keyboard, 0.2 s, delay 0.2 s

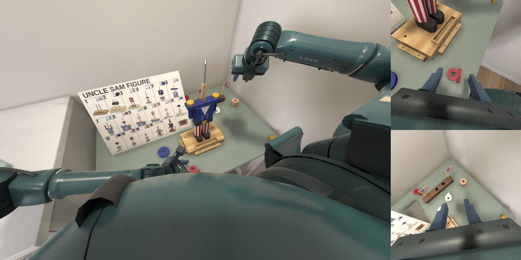R 190 291 504, 6 82 57, 100 -1 -9, 38. L -17 524 210, 49 76 42, 65 0 -76, 61. Base. Head -29 52. Camera 574, 0 78 62, 100 0 0

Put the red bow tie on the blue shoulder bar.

L> d3 f11 w2
